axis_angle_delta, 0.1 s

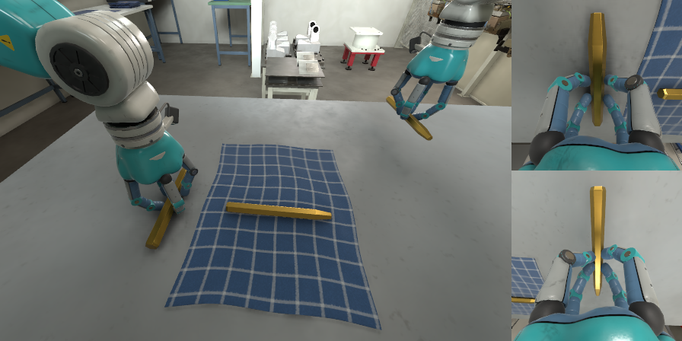R 582 -276 952, 1 2 -100, -65 -76 -2, 14, tips 0 -11 121, 17 0 122, 0 16 122, -12 0 122. L 349 174 895, -1 0 -100, 73 -69 -1, 29, tips 0 23 123, 20 0 123, 0 -20 123, -23 0 123. Base. Head 6 45. Camera 157 8 1168, 70 7 -71, 10 -99 0

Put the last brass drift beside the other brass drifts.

right position: 0.0 0.0 0.1; gripper: 0.0; thumb: -0.2 1.6 -1.0; index: -3.0 0.2 -2.4; middle: -0.6 -3.4 -2.6; ring: 2.9 0.2 -2.3
left position: 0.0 0.0 0.2; gripper: 0.6; thumb: 0.0 -2.6 -1.6; index: -3.5 0.0 -2.6; middle: 0.0 3.5 -2.6; ring: 3.5 0.0 -2.4
base: 0.0 0.0 0.0
